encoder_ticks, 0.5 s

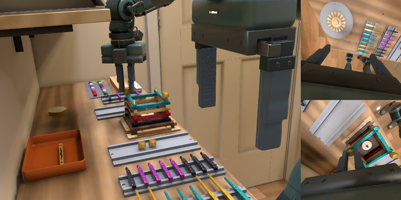R joints 100 44 -112 76 -79 77 148, 550 -305 98, 0 0 -100, -88 48 0, 17. L joints 111 36 -110 81 -72 86 -138, 532 207 201, 0 0 -100, 0 -100 0, 110. Torso joints 366. Base. Camera 695 470 322, -25 -91 -32, -96 28 -6
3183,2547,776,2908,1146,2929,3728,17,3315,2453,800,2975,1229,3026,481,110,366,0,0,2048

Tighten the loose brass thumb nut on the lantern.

3183,2547,776,2908,1146,2929,3730,28,3314,2453,800,2975,1229,3026,481,110,366,0,0,2048
